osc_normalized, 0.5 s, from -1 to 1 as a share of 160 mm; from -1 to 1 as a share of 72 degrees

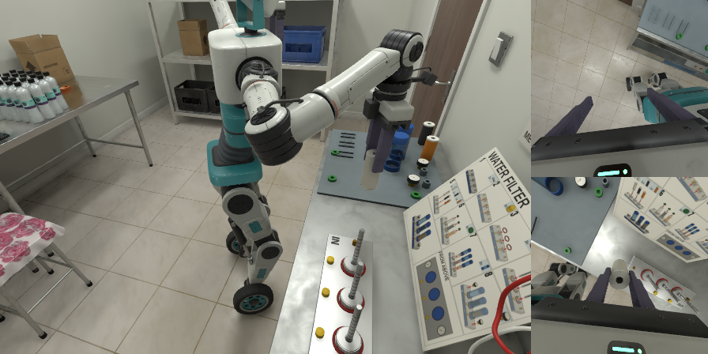R 285 -467 250, 0 1 -100, -12 -99 -1, 41. L 224 298 377, 0 0 -100, 0 -100 0, 128. Base. Camera -80 -976 633, 15 79 -59, 98 -20 -3

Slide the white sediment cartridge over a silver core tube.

[-0.373, -0.599, 0.105, -0.002, 0.003, 0.008, 0.52, 0.000, 0.000, 0.000, 0.000, 0.000, 0.000, -1.00, 0.000, 0.000, 0.000]
